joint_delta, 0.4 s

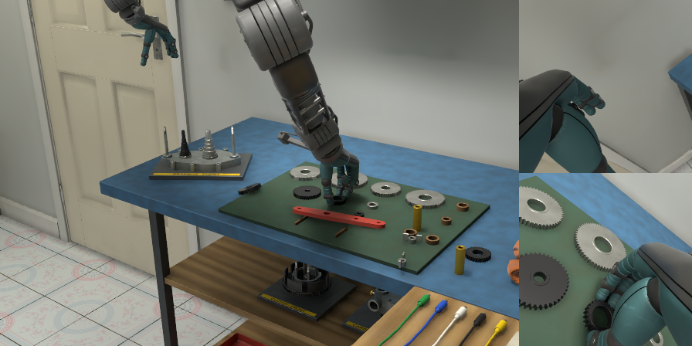R joints -17 52 -41 97 -12 -21 59, 301 -297 824, 0 0 -100, 96 29 0, 34, tips 15 21 124, 24 70 125, 6 70 125, -10 40 66. L joints -9 104 -56 120 -26 -29 130, 300 491 1012, 1 0 -100, -99 -17 -1, 96, tips 15 12 123, 21 -106 124, 4 -106 125, -13 -107 122. Torso joints 602. Base. Camera -648 -1366 1473, 53 76 -38, 81 -59 -5

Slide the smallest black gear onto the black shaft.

R499500499499501498500496t500503500i500492500m500498500r500500500 L500501499501498500502500 B500500500
